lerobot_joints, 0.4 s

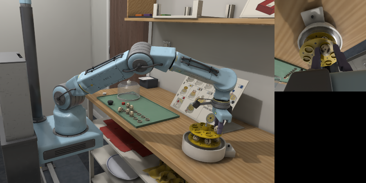R joints 59 55 31 60 -51 85 -22, 517 -475 125, 0 1 -100, -57 -82 0, 32. Torso joints 524. Base. Camera -208 -975 514, 53 80 -30, 84 -54 4
{"j1.pos": 59.5, "j2.pos": 55.4, "j3.pos": 30.6, "j4.pos": 59.5, "j5.pos": -50.6, "j6.pos": 84.8, "j7.pos": -21.6, "grip.pos": 44, "t1.pos": 523.6, "forward.pos": 0.0, "left.pos": 0.0, "turn_left.pos": 0.0}

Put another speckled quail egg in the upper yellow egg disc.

{"j1.pos": 59.3, "j2.pos": 51.7, "j3.pos": 30.6, "j4.pos": 60.9, "j5.pos": -49.9, "j6.pos": 87.3, "j7.pos": -22.4, "grip.pos": 44, "t1.pos": 523.7, "forward.pos": 0.0, "left.pos": -0.2, "turn_left.pos": 0.0}
